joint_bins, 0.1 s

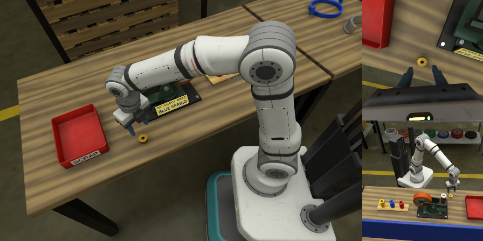R joints 13 13 105 0 61 -153, 518 -108 88, 0 -1 -100, -65 -76 0, 50. Torso joints 302. Base. Camera 320 321 741, 6 -57 -82, -100 -3 -6

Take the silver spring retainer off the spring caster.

131 126 117 128 142 125 116 128 128 128 128
